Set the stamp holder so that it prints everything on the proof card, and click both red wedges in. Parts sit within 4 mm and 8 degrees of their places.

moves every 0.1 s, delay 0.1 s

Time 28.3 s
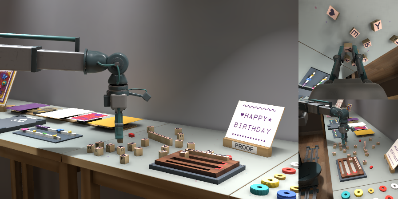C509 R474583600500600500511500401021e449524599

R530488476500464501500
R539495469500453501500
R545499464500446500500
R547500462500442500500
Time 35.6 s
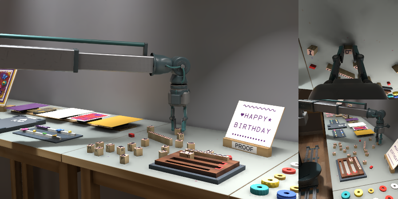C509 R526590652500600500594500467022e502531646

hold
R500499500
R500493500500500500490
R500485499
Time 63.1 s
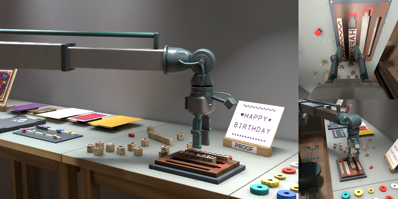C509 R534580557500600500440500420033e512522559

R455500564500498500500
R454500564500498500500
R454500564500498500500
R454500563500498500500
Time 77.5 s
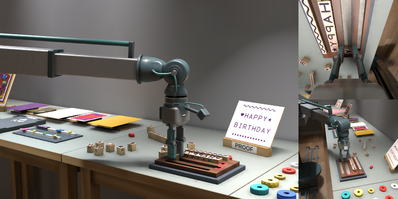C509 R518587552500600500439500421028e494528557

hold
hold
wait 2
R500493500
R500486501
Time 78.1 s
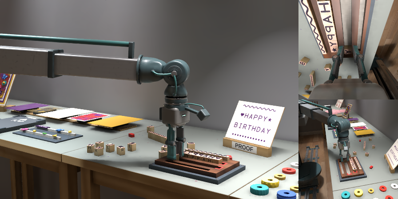C509 R518587552500600500439500421026e494528557

R499480504
R498480509500499500507
R496486521500496500500
R493493535500494500500
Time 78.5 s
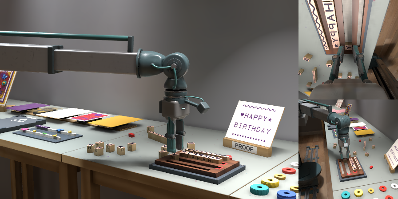C509 R518581553500600500439500420027e493523558

R490499551500492500500
R488500560500491500500
R487501562500490500500
R489501556500491500500
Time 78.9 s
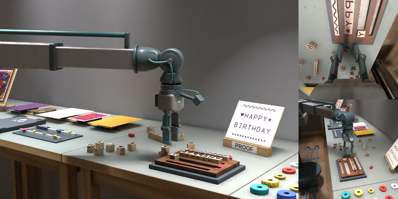C509 R515579569500600500447500415033e490522572

R491504542500493500500
R495507528501495500500
R497509514
R499508505
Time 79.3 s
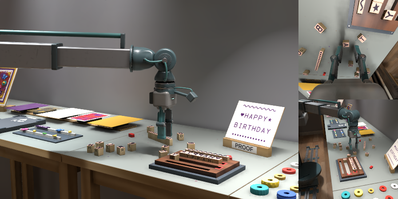C509 R511581585500600499455500411033e486523587

R500506501500500500500
hold
R500502500
hold
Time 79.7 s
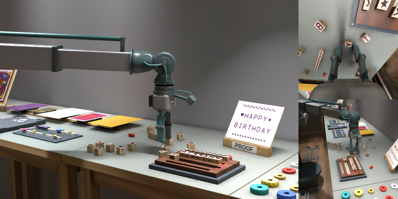C509 R511583587500600500456500410033e486525588

hold
hold
R500505500500502500500
R500511500500503500500
R500516500
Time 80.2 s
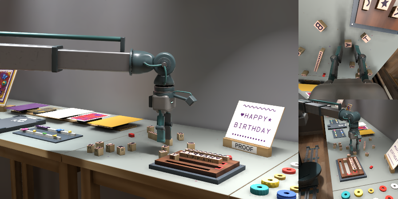C509 R511584587500600500455500411033e486525588

R500516500
R500512500
R499508500500500500481
hold
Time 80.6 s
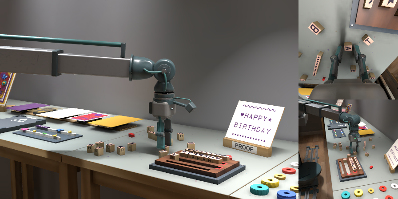C509 R511589587500600500453500412033e486530588

hold
R500500500
hold
hold
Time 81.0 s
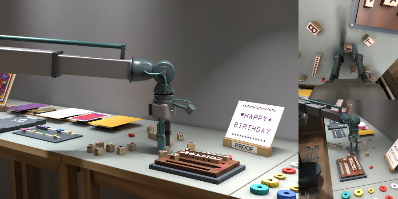C509 R511590587500600500453500412022e486531588

R500499500
R500493500500500500490
R500485500
R500475499500499500500
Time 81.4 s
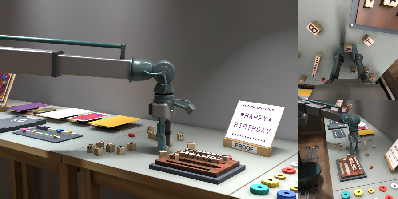C509 R511589587500600500453500412021e486530588

R501470498500496500500
R502473494500487500500
R503478489500475500500
R505488483500461500500
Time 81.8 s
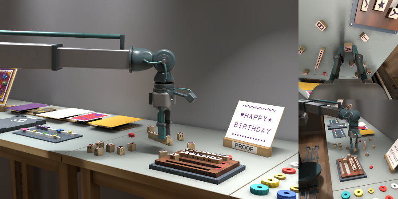C509 R511580586500600500458500409021e486522587

R507495477500449500500
R508499474500441500500
R509500472500437500500
R509500472500436500500
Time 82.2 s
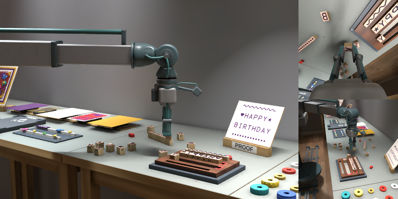C509 R513577579500600500513500401021e488520581

R508500472500435500500
R508500472499435500500
R508500471499435500500
R509500472500435500500
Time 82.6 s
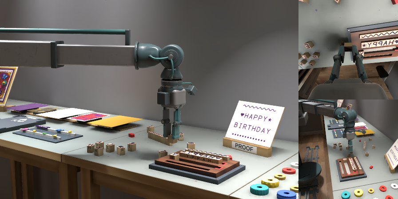C509 R516577569500600500579500439021e491520572

R509500472500435500500
R508500472500435500500
R508500472500436500500
R507500474500441500500
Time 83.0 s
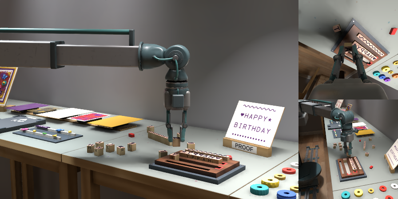C509 R519577559500600500599500514021e495520563

R507502477500448500500
R505506483500461499500
R503510489500473499500
R501512494500486500500
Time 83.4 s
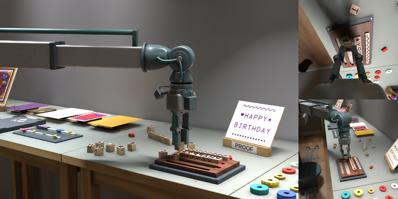C509 R522578551500600500570500571021e497520555

R501511498500494500500
R501509500
R500506500
hold
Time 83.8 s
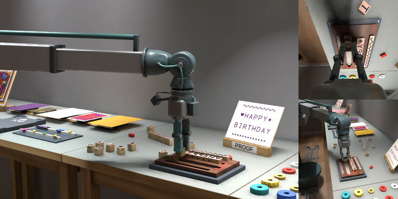C509 R522581549500600500561500579021e497524554

hold
hold
hold
R499502501
R498503502
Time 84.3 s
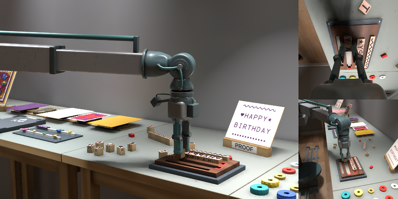C509 R522582549500600500561500579021e497524554

R498505502
R499506501
R499507500
R500507500
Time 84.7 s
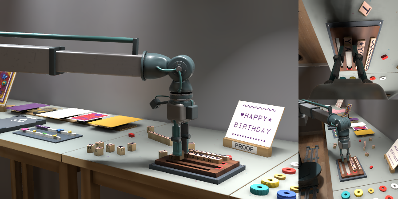C509 R521584550500600500561500579021e497526554

R500507500
R500507500500500500510
R500505500500500500505
hold
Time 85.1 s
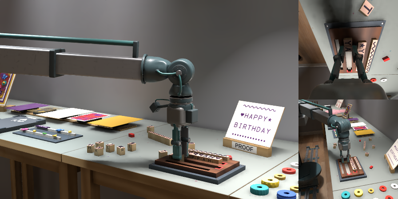C509 R521586550500600500561500579021e497528554

hold
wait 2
R500493500
R500486501
R500480504500503500500
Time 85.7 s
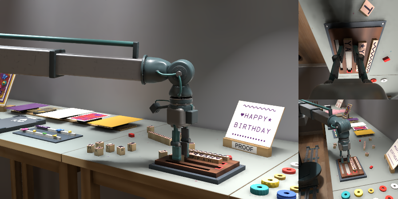C509 R521586550500600500561500579026e497528554

R500480510500507500507
R502486524500518500500
R503494539500530500500
R505499557500544500500
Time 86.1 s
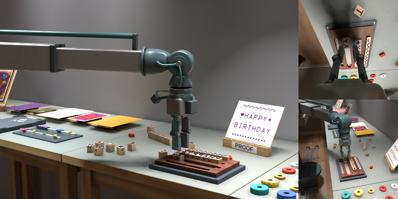C509 R521580553500600500568500574027e497522557

R505500569500554500500
R506500577500559500500
R506500579500562500500
R507500580500563500500
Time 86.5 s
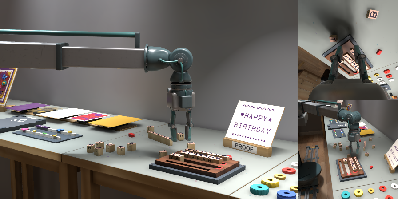C509 R523579575500600500597500523033e498522578

R506500580501563500500
R506500580501563500500
R506500578501562500500
R506501573500557500500
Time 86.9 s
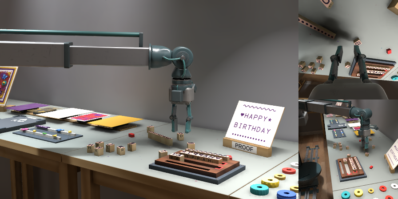C509 R525579604500600500586500449033e500522603

R505502564500551500500
R504504548501538500500
R502507531501526500500
R501508516501514500500
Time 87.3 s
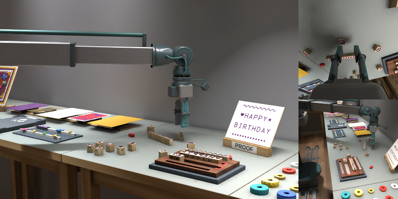C509 R527580627500600499539499408033e502522624

R500508506
R500506501
hold
hold
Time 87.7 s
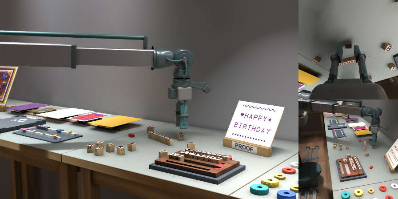C509 R527583631500600500528500404033e502525627

R500500500
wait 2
R500506500500499500500
R500512500
R500516500500499500500
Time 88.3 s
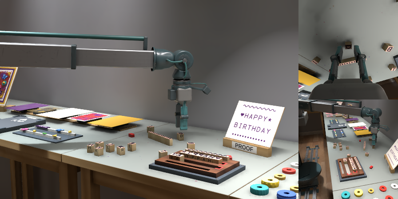C509 R527584631500600500528500404033e502525627

R500516500
R500512500
R500508500500500500481
R500504500
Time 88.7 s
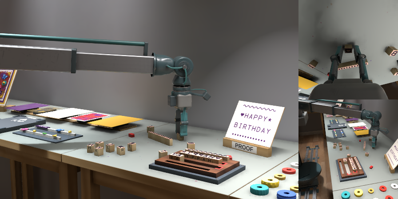C509 R527589631500600500529500404033e502530627

hold
hold
hold
hold
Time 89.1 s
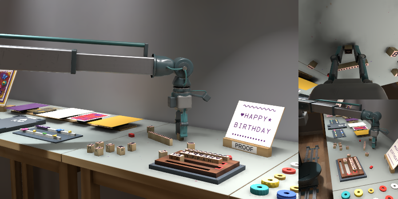C509 R527590631500600500529500404030e502531627

hold
hold
hold
hold
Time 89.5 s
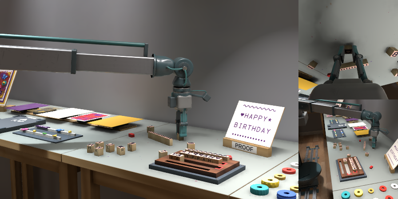C509 R527590631500600500529500404021e502531627

R500499500500500500490
R500493500
R500485499
R500475498
R500470495500501500500
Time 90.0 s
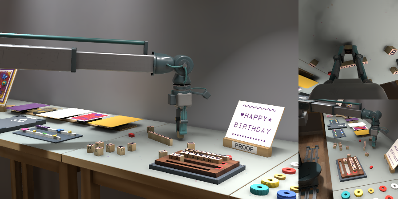C509 R527587631500600500529500404021e502529627

R500472485500505500500
R500478472500509500500
R499488454500515500500
R499495441500519500500
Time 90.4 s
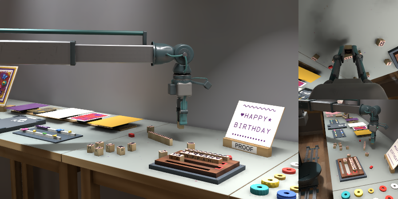C509 R527577625500600500522500402021e502521623

R498499432500522500500
R498500429500523500500
R498500427499523500500
R499500427499523500500
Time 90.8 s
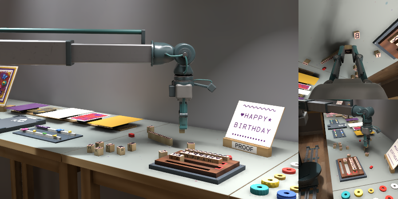C509 R527577601500600501496501400021e502520603

R499500426499523500500
R499500427500524500500
R498500427500524500500
R498500428500523500500
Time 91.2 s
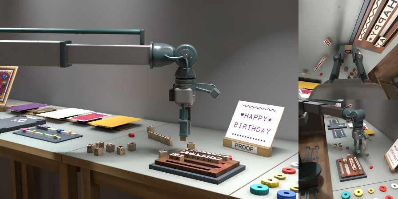C509 R526577575500600500467500406021e501520580

R498501433500521500500
R499502441499519500500
R499506456499514500500
R499509471499509500500
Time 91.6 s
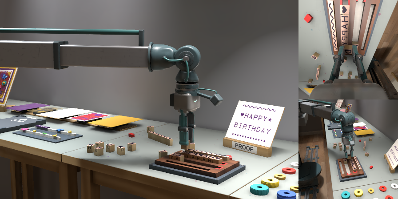C509 R526577552500600500444500417021e501520558

R499512486500505500500
R500511494
R500509499
R500505500
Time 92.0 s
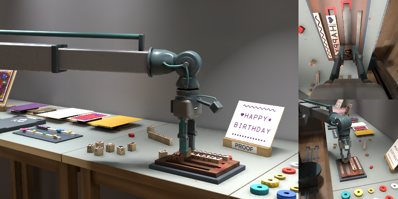C509 R526581546500600500439500421021e501523552

hold
R500501500
hold
hold
hold
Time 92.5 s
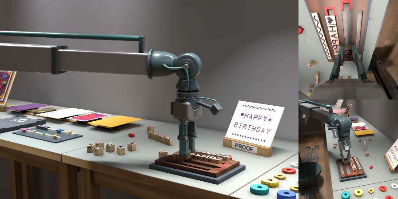C509 R526582546500600500439500421021e501524551

hold
R499502501
R498504502
R498506502
R499506501
R500506500
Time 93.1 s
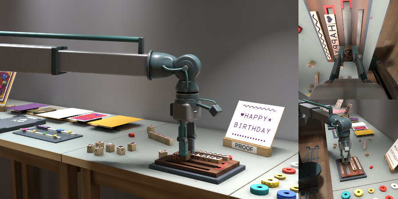C509 R525583547500600500439500421021e501525552

R500506500
R500507500
R500507500500500500510
R500505500500500500505
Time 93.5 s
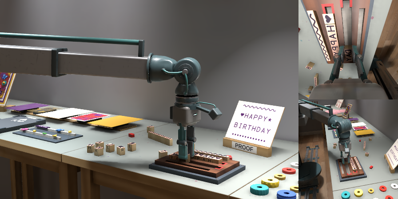C509 R525585547500600500439500421021e501527552

hold
hold
hold
hold
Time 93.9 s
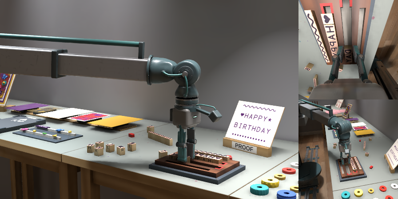C509 R525587547500600500439500421026e501528552

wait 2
R500493500
R499486501
R497480502500499500500
R492480505500498500507
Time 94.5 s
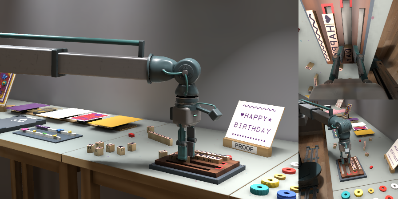C509 R525585547500600500439500421026e501527552

R482486511500496500500
R469494518500493500500
R456499526500490500500
R446500532500488500500
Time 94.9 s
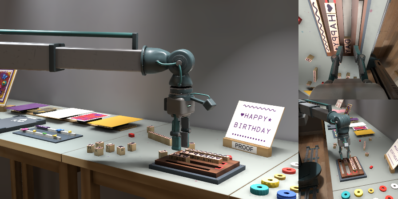C509 R520579550500600500443500418034e495522555

R440500536500487500500
R438500538500487500500
R438500537500487500500
R438500537500487501500
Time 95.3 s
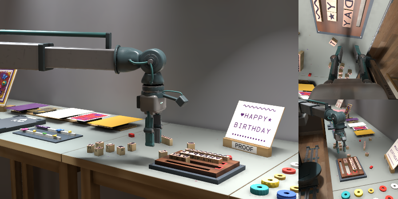C509 R500579562501600500456500410033e475522566

R438500537500487501500
R438500537500487501500
R438500537500487500500
R438500537500487500500
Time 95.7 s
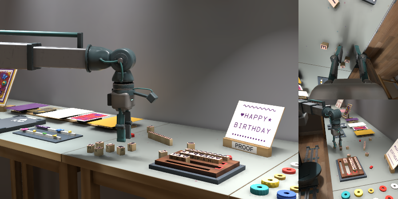C509 R477579575500600500471500404033e452522578

R443501534501487500500
R450502530501489501500
R463504522501492501500
R476506515500495501500
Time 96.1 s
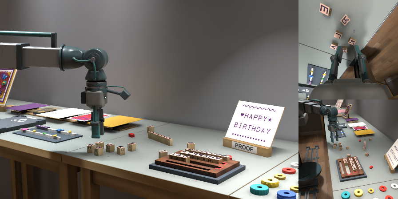C509 R457580587501600500486500401033e431522588

R488508508500497500500
R496508503
R499506501
R500504500
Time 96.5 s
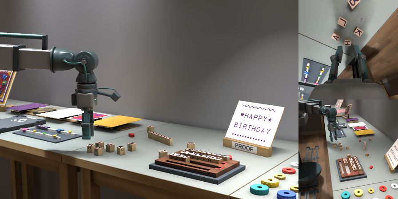C509 R450582591500600500491500400033e425524592

hold
hold
hold
R500506500
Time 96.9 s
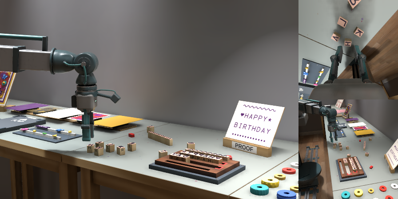C509 R450583591500600500491500400033e425525592

R500512500
R500516500
R500515500
R500512500
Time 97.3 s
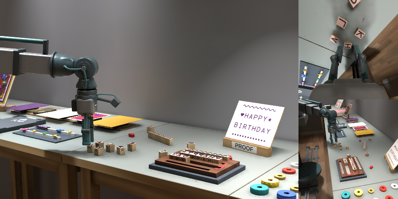C509 R450587591500600500491500400033e425527592

R500508500500500500481
hold
hold
hold
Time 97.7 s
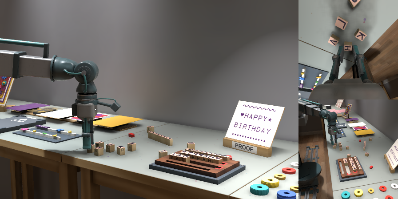C509 R450590591500600500491500400022e425530592

hold
hold
R500499500
R500493500500500500490
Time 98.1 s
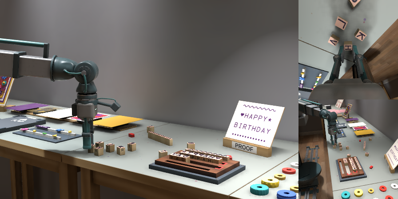C509 R450590591500600500491500400021e425530592

R500485500
R501476499500499500500
R504471497500496500500
R515472491500487500500
